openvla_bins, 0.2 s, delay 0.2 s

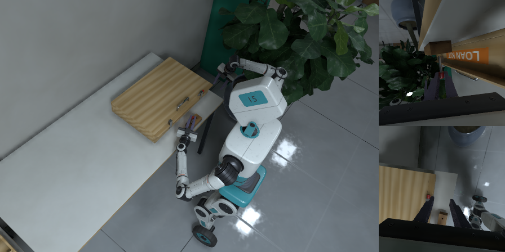R 196 -276 2069, -30 44 85, 75 66 -8, 50. L 24 -56 2039, 27 -77 57, -95 -29 5, 16. Base. Camera 2528, 13 -56 -82

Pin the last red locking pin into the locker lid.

128 128 128 128 128 128 100 129 125 124 128 128 128 0 128 128 128
